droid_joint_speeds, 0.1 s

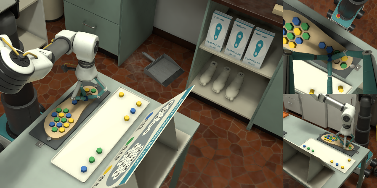R joints 72 18 -118 115 60 -72 17, 369 25 5, 0 -5 -100, 0 100 -5, 12, tips 0 -12 166, 11 6 167, -11 6 167. Torso joints 478. Camera 979 -755 1143, -29 61 -74, 86 51 9

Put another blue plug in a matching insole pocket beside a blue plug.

[-0.01, 0.01, -0.01, -0.01, -0.02, 0.01, -0.01, 1.00, 0.000, -0.018, 0.012, 0.025, 0.022, 0.019, -0.025, 0.022, 0.018, 0.000]
